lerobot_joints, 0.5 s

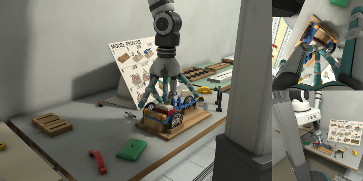R joints -32 68 136 -1 -24 30, 245 116 104, 0 1 -100, 100 5 0, 10, tips 0 -13 145, 110 -36 132, 8 10 145, -8 10 145, -109 -35 132. Torso joints 976. Base. Camera -407 510 388, 87 -38 -31, -41 -91 0
{"j1.pos": -31.5, "j2.pos": 67.5, "j3.pos": 135.9, "j4.pos": -0.9, "j5.pos": -23.8, "j6.pos": 29.7, "grip.pos": 6, "thumb_x.pos": 0.0, "thumb_y.pos": -12.6, "thumb_z.pos": 145.1, "index_x.pos": 109.8, "index_y.pos": -35.8, "index_z.pos": 131.9, "middle_x.pos": 8.0, "middle_y.pos": 10.4, "middle_z.pos": 145.0, "ring_x.pos": -7.7, "ring_y.pos": 10.1, "ring_z.pos": 145.0, "little_x.pos": -109.0, "little_y.pos": -35.5, "little_z.pos": 132.4, "t1.pos": 976.0, "forward.pos": 0.0, "left.pos": 0.0, "turn_left.pos": 0.0}

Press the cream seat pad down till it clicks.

{"j1.pos": -31.6, "j2.pos": 69.5, "j3.pos": 134.5, "j4.pos": -0.9, "j5.pos": -24.2, "j6.pos": 29.7, "grip.pos": 10, "thumb_x.pos": 0.0, "thumb_y.pos": -15.0, "thumb_z.pos": 146.4, "index_x.pos": 112.5, "index_y.pos": -36.8, "index_z.pos": 129.6, "middle_x.pos": 9.2, "middle_y.pos": 13.4, "middle_z.pos": 146.6, "ring_x.pos": -9.1, "ring_y.pos": 13.3, "ring_z.pos": 146.7, "little_x.pos": -112.8, "little_y.pos": -37.0, "little_z.pos": 128.9, "t1.pos": 975.9, "forward.pos": 0.0, "left.pos": -0.2, "turn_left.pos": 0.0}
